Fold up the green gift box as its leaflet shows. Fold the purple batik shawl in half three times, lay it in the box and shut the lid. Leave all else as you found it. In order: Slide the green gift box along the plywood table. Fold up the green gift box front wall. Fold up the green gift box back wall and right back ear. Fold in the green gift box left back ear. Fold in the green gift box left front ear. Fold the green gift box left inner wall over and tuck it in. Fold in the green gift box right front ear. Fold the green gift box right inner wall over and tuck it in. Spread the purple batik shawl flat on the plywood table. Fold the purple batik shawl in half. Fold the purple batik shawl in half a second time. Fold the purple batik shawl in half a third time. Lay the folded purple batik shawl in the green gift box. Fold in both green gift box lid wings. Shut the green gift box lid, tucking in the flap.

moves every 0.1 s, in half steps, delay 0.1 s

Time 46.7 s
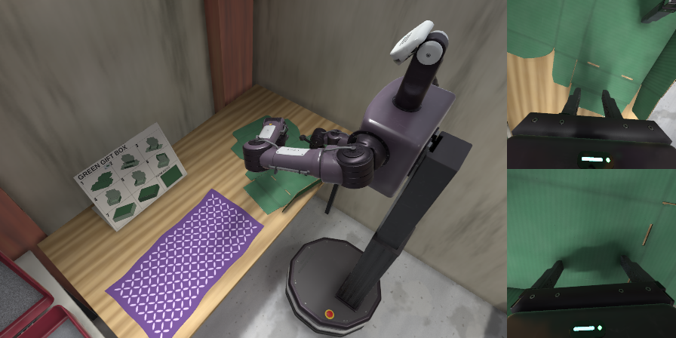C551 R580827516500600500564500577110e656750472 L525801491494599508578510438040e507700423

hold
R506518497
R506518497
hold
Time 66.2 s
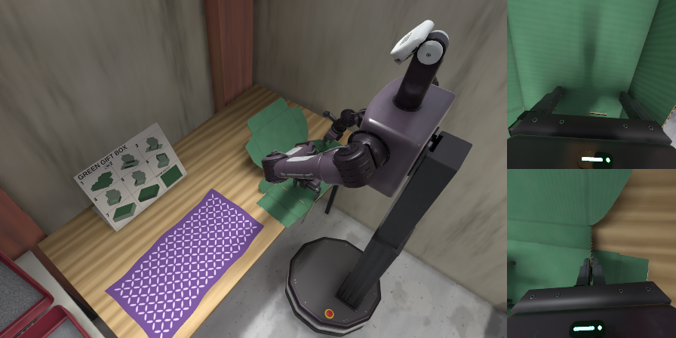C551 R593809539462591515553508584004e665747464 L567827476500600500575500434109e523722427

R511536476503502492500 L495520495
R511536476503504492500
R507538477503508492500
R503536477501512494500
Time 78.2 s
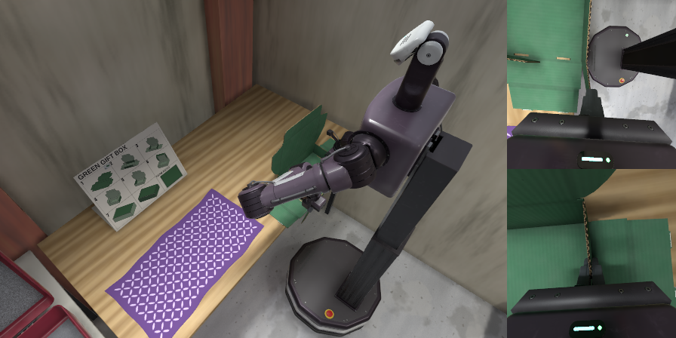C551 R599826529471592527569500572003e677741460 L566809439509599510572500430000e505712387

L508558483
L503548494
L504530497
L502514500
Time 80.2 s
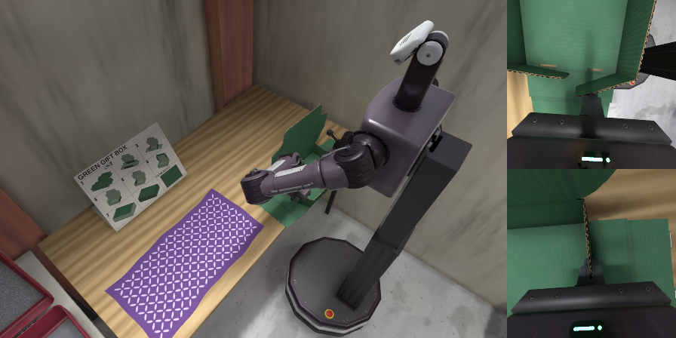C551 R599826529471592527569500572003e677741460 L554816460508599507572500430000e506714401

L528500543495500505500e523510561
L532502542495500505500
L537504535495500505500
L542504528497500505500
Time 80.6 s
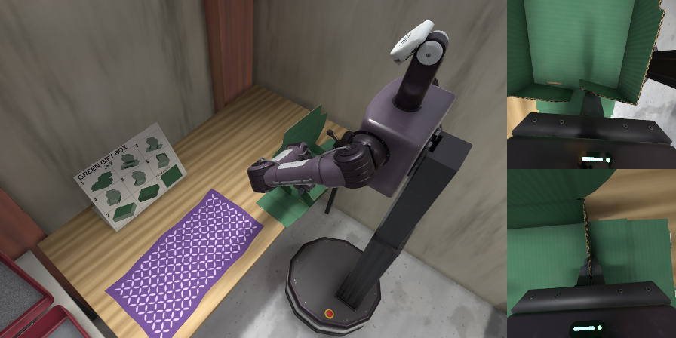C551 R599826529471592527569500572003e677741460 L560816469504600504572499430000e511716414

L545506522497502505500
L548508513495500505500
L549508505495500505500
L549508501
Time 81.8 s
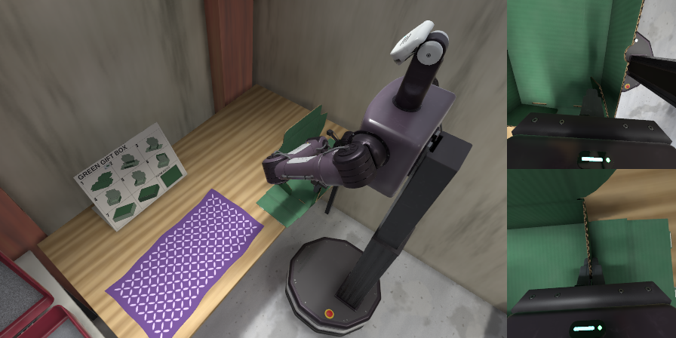C551 R599826529471592527569500572003e677741460 L577815472500600500571500430000e524723427

L465434495e457442508
L457446478502492498500e449434493
L455470464502486498500e449450469
L472488474500490498500e470476472
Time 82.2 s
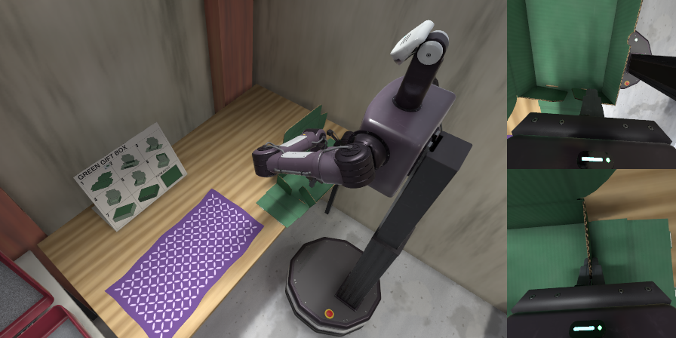C551 R599826529471592527569500572003e677741460 L569803468501600501574500433000e515712426

L491500491
hold
hold
L500502500
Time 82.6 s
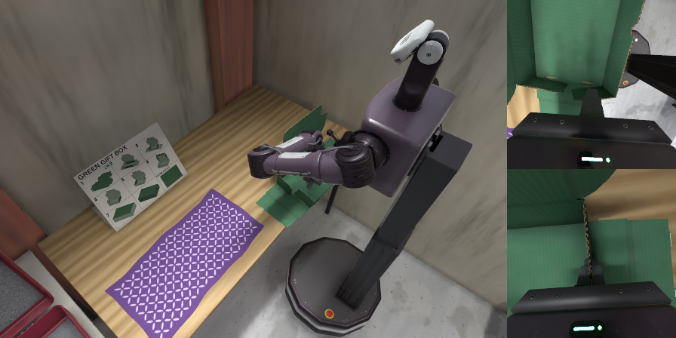C551 R599826529471592527569500572003e677741460 L567802466501600501576500435000e511709423

hold
L493502493500492498540
L481500478501478496540
L473498467503470494540
L473498467503468494540
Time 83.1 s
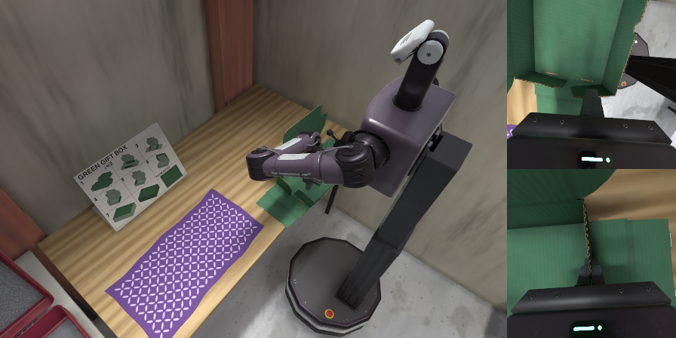C551 R599826529471592527569500572003e677741460 L564801462503600502583498444000e507709415

L476500469503468494540
L478500471503468494540
L478502471503468492532
L478502471503468492500
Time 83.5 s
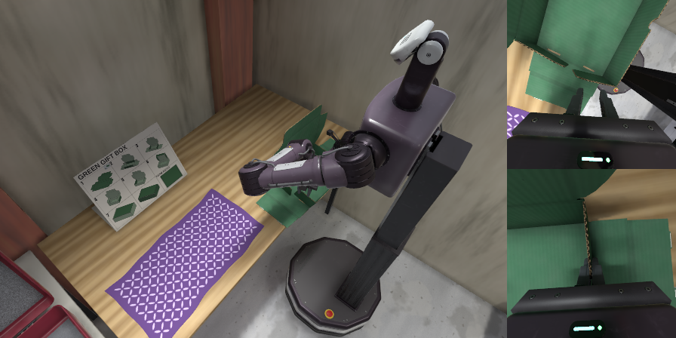C551 R599826529471592527569500572003e677741460 L560801456507600505593496463038e504708404

L478500471503468492500
L478500471503470494500e491484437
L478502471503468492500
L478502469503468492500
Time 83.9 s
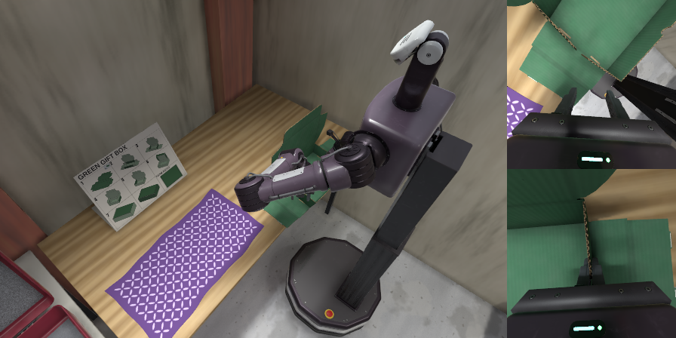C551 R599826529471592527569500572003e677741460 L554800448511599511599490489055e502705384

L477502467503470492500
L477504465503470490500
L477506465502470488500
L477508467502468488500
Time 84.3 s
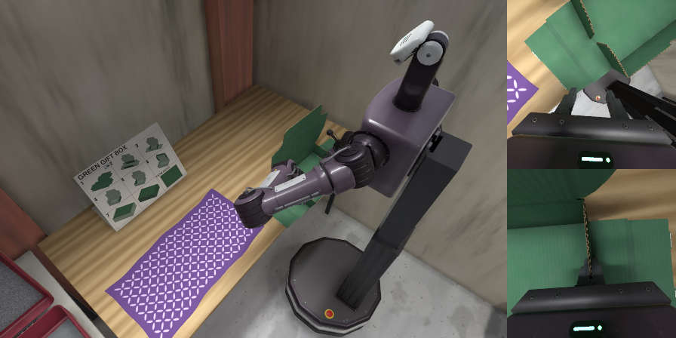C551 R599826529471592527569500572003e677741460 L550800441515598516598483510055e503702372

L477512467500468488500
L478516469500470488500
L479518469502470488500
L479520469502470488500
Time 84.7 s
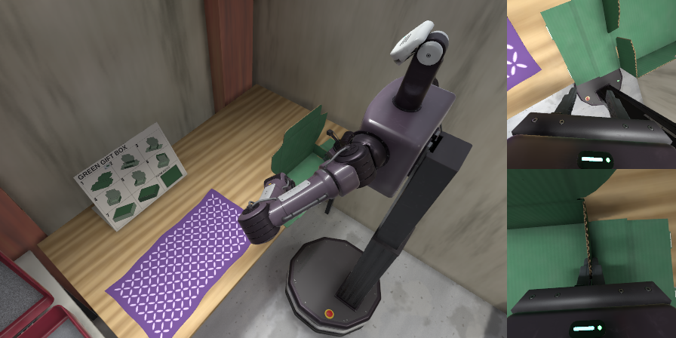C551 R599826529471592527569500572003e677741460 L545803433520596521591474533055e507698359

L480522471500470488500
L480524471500470488500
L478526471502470488500
L480530471502470488500
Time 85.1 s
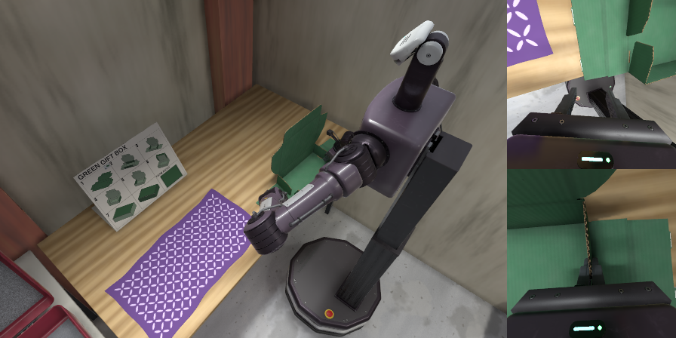C551 R599826529471592527569500572003e677741460 L540807426523593527578465553055e510695351

L480538471500470488500
L480544471500470488500
L483556476502474488500
L488572486501480492500e495532523
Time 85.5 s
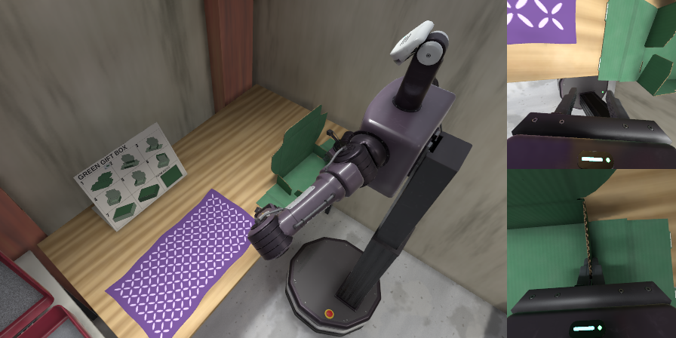C551 R599826529471592527569500572003e677741460 L535816418525590535557457570055e513696348

L498570498499488496500e493540533
L508554511500496498500
L510534513
L505514509
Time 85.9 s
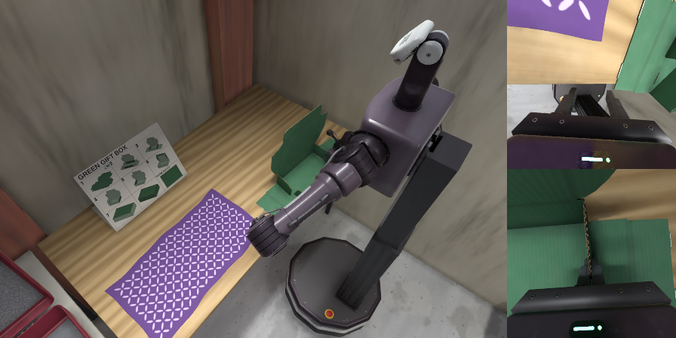C551 R599826529471592527569500572003e677741460 L535829418526589537550455574055e512702353

hold
hold
hold
L500508502
L501516504
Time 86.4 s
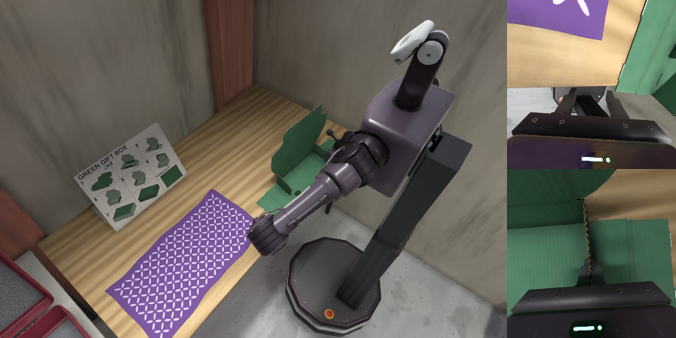C551 R599826529471592527569500572003e677741460 L535830419526589537551455573055e512704354

L505522509
L508522515
L513514518500498500500
L515502518
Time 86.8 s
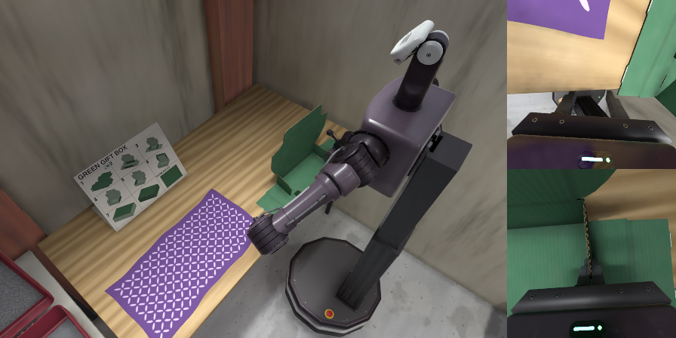C551 R599826529471592527569500572003e677741460 L536834420526589537551455573055e512707357

L512488516502500500500
L508478511504502497500
L506472511505502495500
L508470513507504495500
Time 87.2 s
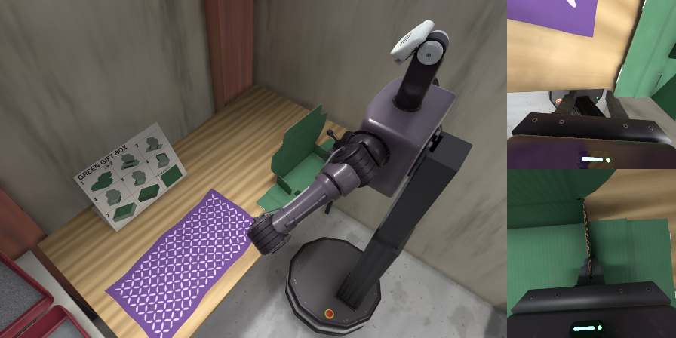C551 R599826529471592527569500572003e677741460 L538832423526588539550453573055e512707356

L508470517509504495500
L509472519511504492500
R500522500500500500500 L509470523513506490500
L511472525514508488500
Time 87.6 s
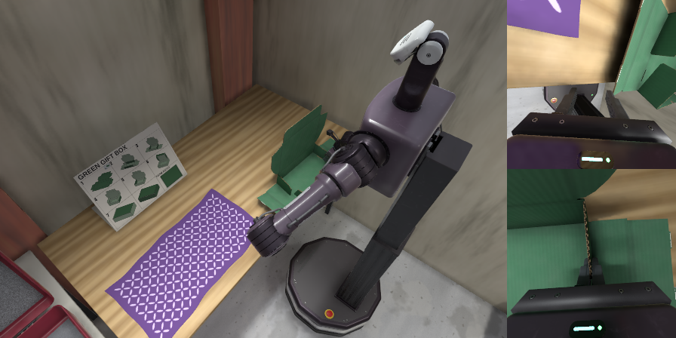C551 R599826529471592527569500572003e677741460 L540825424531585543550447569055e512703354

R502522500 L514474526516510486500
L514476528516510486500
L516476528516510486500
L518478530518512485500
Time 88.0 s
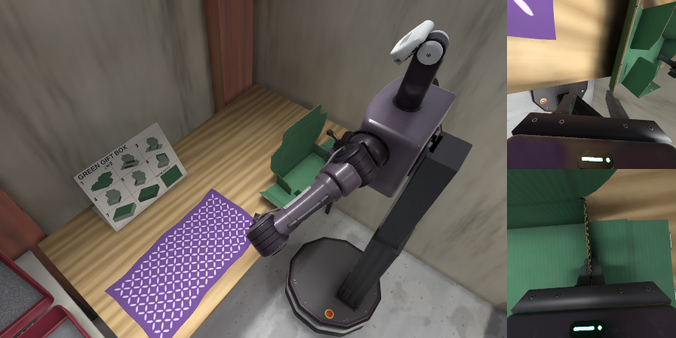C551 R599826529471592528569500572003e677741460 L542819429542576550548435559055e512702353

L518480530516510486500e492506517
L517482532514506488500
L515484534512504488500
L513486533511502488500
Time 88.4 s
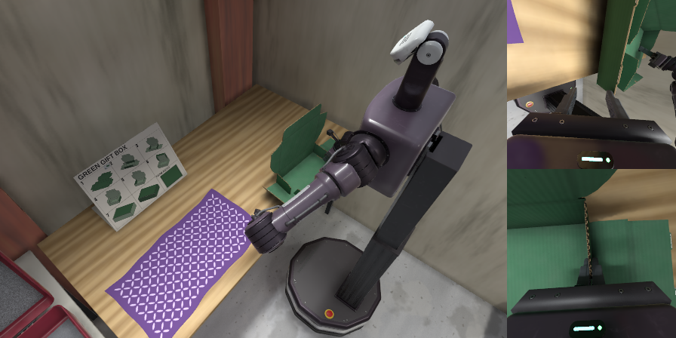C551 R599826529471592528569500572003e677741460 L545814434553565555545424547055e510703356

L511486535511500490500
L511488535509498491500
L511490535507498493500
L509490535507500495500
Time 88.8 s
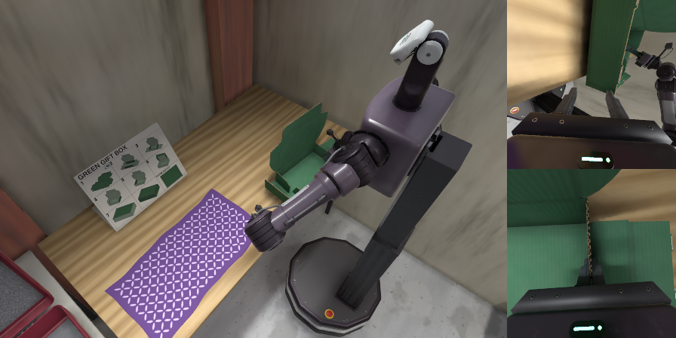C551 R599826530470591528569501572003e677741460 L548811441558556559539417540055e510707359

L507492533505500495500
L507494533503498495500
L509496533
L509496533502500500500
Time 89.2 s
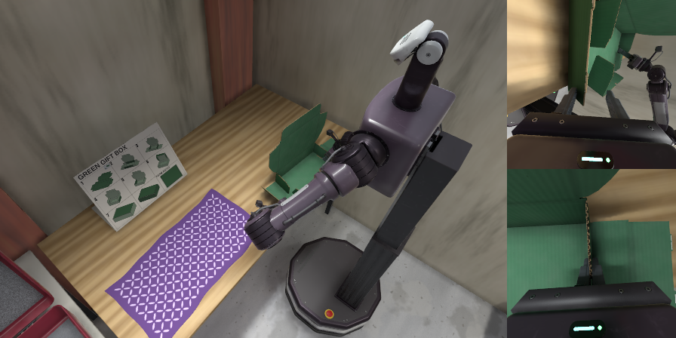C551 R599826530471591528569500572003e677741460 L549809448560552561536415538055e510709362

L507496535504500499500
L505498534502500498500
L507498533
L505498534502500500500
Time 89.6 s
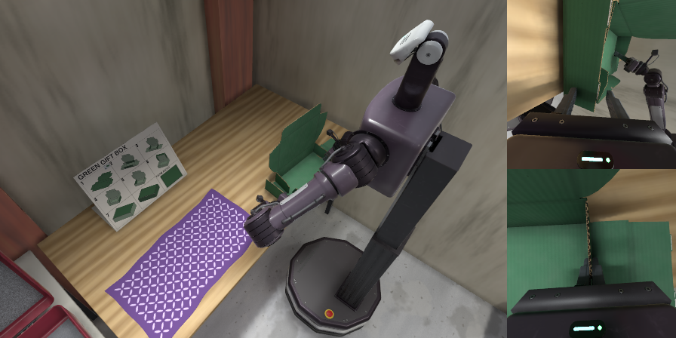C551 R599826530471591528569500572003e677741460 L550808454560551562535414537056e510711365

L506500527
L505502520
L504504512
hold
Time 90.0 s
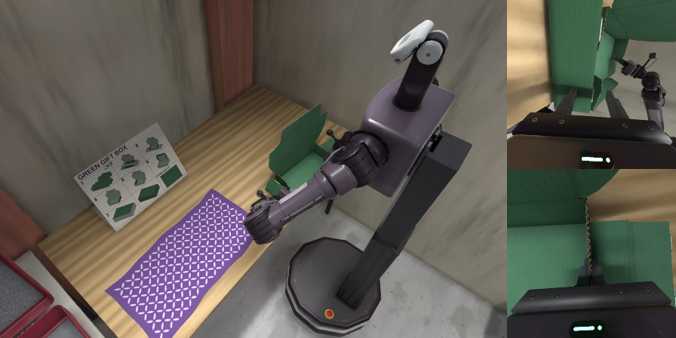C551 R599826530471591528569500572003e677741460 L551808459560550562535414536055e510712367

hold
hold
L499502504497500505500e493492505
L497504506489502510500
